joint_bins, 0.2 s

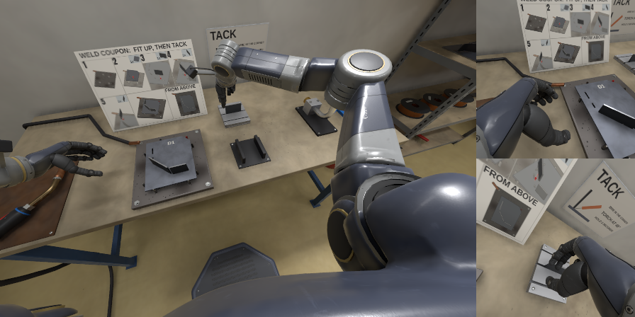R joints 24 100 -95 69 69 -67 60, 663 -129 111, 1 0 -100, 99 -15 1, 19, tips 15 29 124, 24 64 125, 6 64 125, -10 40 66, -22 40 59. L joints 84 69 -74 98 95 -63 20, 489 302 104, 3 -60 -80, -100 -4 0, 64, tips 15 -7 124, 21 -86 126, 4 -86 125, -12 -87 122, -27 -89 109. Torso joints 522. Base. Camera 103 -21 509, 56 -17 -81, -29 -96 0

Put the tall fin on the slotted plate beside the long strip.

136 121 133 106 142 145 80 51 128 128 128 128 128 128 128 128 128 128 128 128 128 128 128 128 128 128 128 128 128 128 170 128 128 128 128 128 128 128 128 128 128 128 128 128 128 128 128 128 128 128
